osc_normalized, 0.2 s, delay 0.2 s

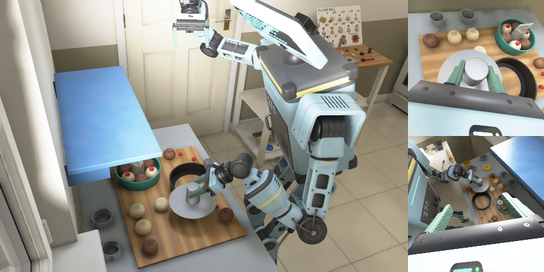R 420 -195 520, 3 82 -57, 100 -3 1, 110. L 455 211 147, 74 -18 -65, -24 -97 0, 47. Base. Camera 611 1079 1052, -16 -78 -60, -99 16 6

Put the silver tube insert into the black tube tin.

[0.000, 0.000, 0.000, 0.000, 0.000, 0.000, -1.00, -0.010, -0.073, 0.012, -0.001, -0.009, -0.024, 0.29, 0.000, 0.000, 0.000]
